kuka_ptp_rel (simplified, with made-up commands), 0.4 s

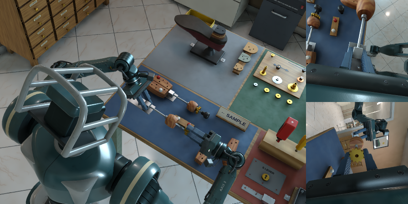R joints 8 40 5 98 -51 85 -163, 404 -225 176, 5 100 0, 1 0 100, 33. L joints 62 23 -53 107 -98 87 -20, 412 -24 177, -4 -57 -82, -100 6 0, 22. Torso joints 412. Base. Camera -263 -386 1308, 51 25 -82, 54 -84 8

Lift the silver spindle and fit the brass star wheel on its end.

R: PTP_REL {A1 1.17, A2 -0.02, A3 -0.50, A4 -0.72, A5 -0.08, A6 0.09, A7 0.30}
R: GRIP(0.0)
L: GRIP(0.5)
